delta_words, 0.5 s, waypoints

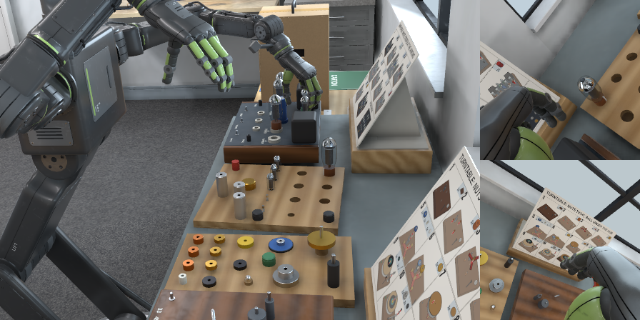R -94 283 940, 0 100 0, 92 0 -40, 96, tips 15 -12 123, 21 106 124, 4 106 125, -13 107 122, -28 104 102. L 130 542 1515, -1 100 -1, -81 0 58, 56, tips 15 -11 124, 23 -83 126, 6 -82 125, -10 -40 65, -21 -39 60. Base. Camera 735, -3 42 91, 100 7 0

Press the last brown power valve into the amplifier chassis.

R left 1 near 1 tipaway 0 L right 63 down 42 near 117 cw 8 tipright 1 open 1t500500500i500500500m500499500r500500501l500500500 B500500500
